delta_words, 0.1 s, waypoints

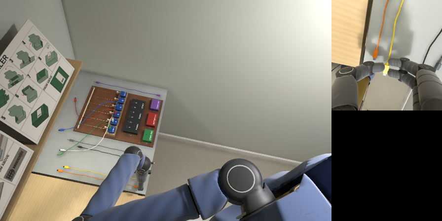R 35 1521 505, -2 100 3, -2 -3 100, 6, tips 0 -16 158, 15 12 160, -15 13 160. Base. Camera 1557, 10 83 55, 99 -12 0

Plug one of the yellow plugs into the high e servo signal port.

R left 16 up 37 tipaway 4 cw 6 tipleft 5 close 6t500503498i500498499m500497499 B500500500
